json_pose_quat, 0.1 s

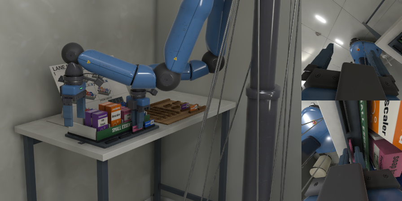R 393 -83 38, 2 -1 -100, 91 -41 3, 18. L 495 328 175, 0 0 -100, 0 -100 0, 94. Base. Camera -153 1758 640, 25 -94 -25, -97 -26 0
{"right": {"position": [0.393, -0.083, 0.038], "rotation": [0.010, 0.839, 0.544, 0.008], "gripper": 0.018}, "left": {"position": [0.495, 0.328, 0.175], "rotation": [0.001, -1.000, 0.000, -0.001], "gripper": 0.094}, "base": [0.000, 0.000, 0.000]}

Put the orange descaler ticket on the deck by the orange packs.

{"right": {"position": [0.394, -0.083, 0.044], "rotation": [0.011, 0.839, 0.544, 0.008]}, "left": {"position": [0.494, 0.328, 0.175]}}
